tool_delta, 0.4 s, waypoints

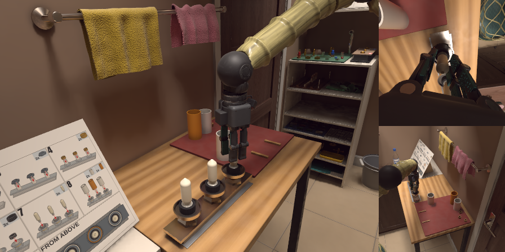R 103 358 609, 0 100 0, 36 0 -93, 32. Camera 1315, -2 41 91, 100 6 0

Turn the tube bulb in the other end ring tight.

R500500501500500397500
